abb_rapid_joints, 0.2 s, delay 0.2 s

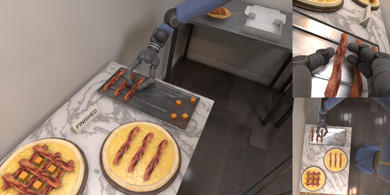R joints 71 44 -108 80 -25 36 110, 791 -148 43, -5 81 -58, 92 27 29, 26, tips 0 -25 177, 15 23 178, -15 24 178. Torso joints 916. Base. Camera 381 441 702, 35 -60 -72, -82 -56 6
MoveAbsJ [71.2,44.2,-107.7,80.2,-24.9,36.3,109.8], vmax, fine, tool0;
g_MoveTo 26.4;
Set_thumb [0.0,-25.3,176.9];
Set_index [15.2,23.2,178.4];
Set_middle [-15.2,23.9,177.7];
Set_torso [916.3];
Set_base [0.0,0.0,0.0];

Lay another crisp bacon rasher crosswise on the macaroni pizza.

MoveAbsJ [70.2,43.7,-107.5,79.1,-24.5,36.3,109.2], vmax, fine, tool0;
g_MoveTo 26.6;
Set_thumb [0.0,-25.0,176.8];
Set_index [15.2,23.1,178.4];
Set_middle [-15.2,24.1,177.5];
